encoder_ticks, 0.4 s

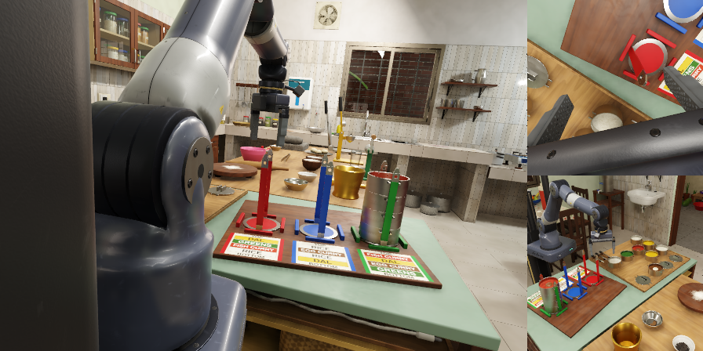R joints 10 46 51 0 83 40, 625 -97 232, 0 0 -100, -76 -65 0, 110. Torso joints 497. Base. Camera -231 -127 316, 98 3 -22, 5 -99 9
2161,2573,2624,2052,2993,2500,110,497,0,0,2048

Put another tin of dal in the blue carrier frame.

2063,2624,2582,2053,2983,2611,110,497,0,0,2048
